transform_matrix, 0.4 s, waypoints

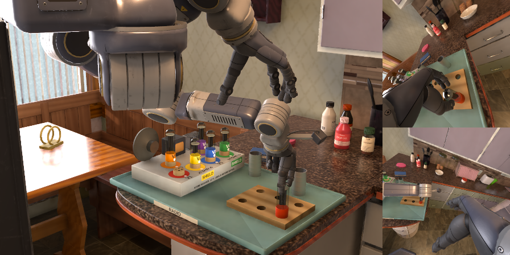R 324 -124 413, 2 27 -96, 100 -4 2, 96, tips 15 -12 123, 21 106 124, 4 106 125, -13 107 122, -28 104 102. L 565 65 112, -1 1 -100, -77 -64 0, 35, tips 15 -21 124, 24 -71 125, 7 -72 125, -10 -40 66, -22 -39 59. Base. Camera -134 -797 603, 43 85 -30, 89 -45 0
right matrix: 0.031 0.999 0.025 0.324 0.963 -0.037 0.265 -0.124 0.266 0.016 -0.964 0.413; gripper: 0.096; thumb: 0.015 -0.012 0.123; index: 0.021 0.106 0.124; middle: 0.004 0.106 0.125; ring: -0.013 0.107 0.122; little: -0.028 0.104 0.102
left matrix: 0.644 -0.765 -0.006 0.565 -0.765 -0.644 0.008 0.065 -0.010 0.000 -1.000 0.112; gripper: 0.035; thumb: 0.015 -0.021 0.124; index: 0.024 -0.071 0.125; middle: 0.007 -0.072 0.125; ring: -0.010 -0.040 0.066; little: -0.022 -0.039 0.059
base: 0.000 0.000 0.000

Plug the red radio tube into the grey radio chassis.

right matrix: 0.031 0.999 0.025 0.324 0.964 -0.037 0.265 -0.124 0.265 0.016 -0.964 0.413
left matrix: 0.643 -0.766 -0.005 0.564 -0.766 -0.643 0.008 0.065 -0.009 -0.001 -1.000 0.107; gripper: 0.023; thumb: 0.015 -0.027 0.124; index: 0.024 -0.064 0.125; middle: 0.006 -0.066 0.125
